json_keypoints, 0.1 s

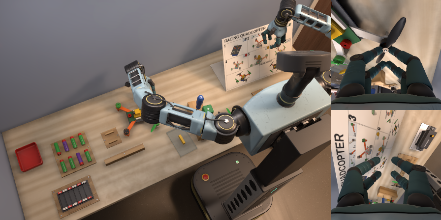R 424 -277 269, 0 0 -100, -96 -27 0, 22, tips 19 -19 131, 19 19 131, -19 19 131, -19 -18 131. L 508 335 72, -17 -29 -94, 86 -50 0, 10, tips 19 12 131, 19 -14 132, -19 -6 130, -19 7 130. Base. Camera -275 679 1477, 42 -23 -88, -44 -90 3
{"right": {"points": [423.9, -276.9, 389.3, 444.4, -270.9, 269.3, 403.7, -282.3, 269.3], "thumb": [18.8, -19.0, 130.7], "index": [18.6, 19.5, 131.1], "middle": [-18.6, 19.1, 130.9], "ring": [-18.6, -18.5, 130.6]}, "left": {"points": [528.9, 370.0, 184.7, 520.9, 327.4, 71.8, 495.1, 342.4, 72.0], "thumb": [18.9, 12.5, 131.5], "index": [18.6, -13.6, 131.6], "middle": [-18.6, -6.2, 130.5], "ring": [-18.6, 7.1, 130.3]}, "base": [0.0, 0.0, 0.000]}

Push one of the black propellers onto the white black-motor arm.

{"right": {"points": [423.9, -276.7, 389.4, 444.4, -270.7, 269.5, 403.6, -282.1, 269.4], "index": [18.6, 20.1, 130.7], "middle": [-18.6, 18.3, 131.3], "ring": [-18.6, -18.2, 130.5]}, "left": {"points": [528.8, 370.1, 184.2, 523.9, 325.6, 71.3, 491.8, 344.3, 71.4], "thumb": [18.9, 18.5, 130.9], "index": [18.6, -17.6, 131.1], "middle": [-18.6, -17.9, 131.0], "ring": [-18.6, 18.2, 130.8]}, "base": [-0.1, 0.1, 0.000]}
